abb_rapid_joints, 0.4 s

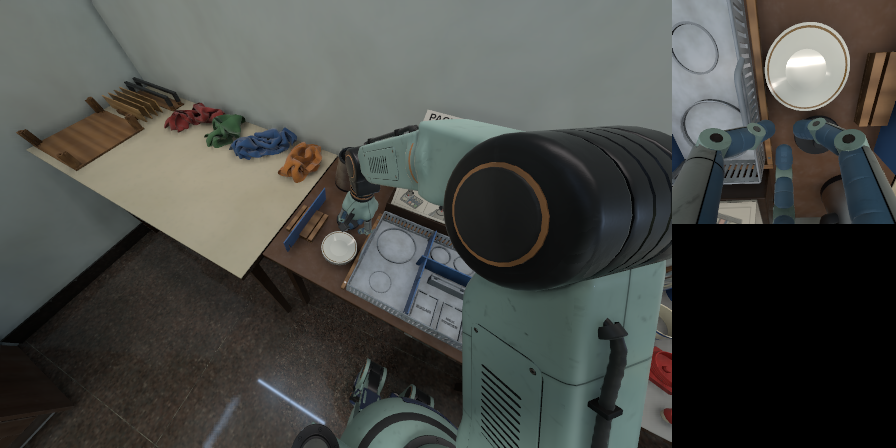R joints -42 33 93 -8 48 -11, 384 358 115, 0 0 -100, 54 84 0, 22, tips 0 -19 146, 16 10 146, -16 9 147. Torso joints 263. Base. Head 28 58. Camera 34 243 698, 47 25 -85, 48 -88 0
MoveAbsJ [-41.9,33.0,93.1,-7.9,47.9,-10.7], vmax, fine, tool0;
g_MoveTo 21.5;
Set_thumb [0.0,-18.8,146.4];
Set_index [16.1,9.8,146.4];
Set_middle [-16.1,9.4,146.9];
Set_torso [263.2];
Set_base [0.0,0.0,0.0];
Set_head [28.4,57.7];

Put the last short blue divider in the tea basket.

MoveAbsJ [-49.5,42.6,75.8,-7.8,56.2,-21.6], vmax, fine, tool0;
g_MoveTo 21.7;
Set_thumb [0.0,-17.9,146.3];
Set_index [16.2,9.9,146.4];
Set_middle [-16.2,9.4,146.9];
